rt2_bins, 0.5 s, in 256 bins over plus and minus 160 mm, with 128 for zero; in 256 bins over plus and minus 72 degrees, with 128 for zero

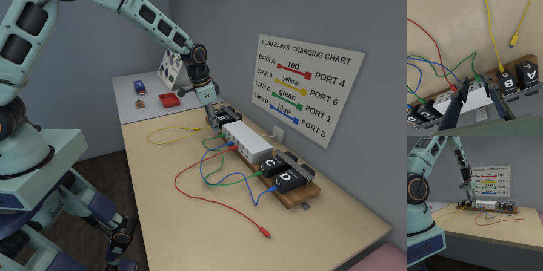R 557 293 956, 24 7 -97, -31 95 -1, 35. Base. Camera 573 -384 1368, -7 82 -56, 100 7 -3

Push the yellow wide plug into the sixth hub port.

0 76 195 118 130 121 102 190 128 128 128
